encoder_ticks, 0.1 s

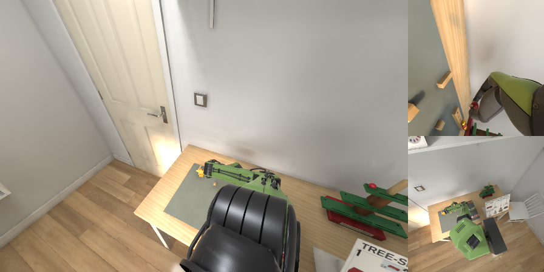R joints -17 48 81 -114 63, 126 -587 83, -85 -3 -52, 0 -100 6, 7, tips 15 30 125, 15 61 126, 6 45 64, -10 42 58. Torso joints 779. Base. Head -60 39. Camera 94 -74 766, 39 -68 -63, -87 -50 0
1857,2596,2974,749,2763,7,15,30,125,15,61,126,6,45,64,-10,42,58,779,0,0,2048,1362,2489

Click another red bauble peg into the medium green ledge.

1858,2596,2973,749,2763,0,15,40,122,16,52,123,6,45,64,-10,41,58,779,0,0,2047,1363,2489
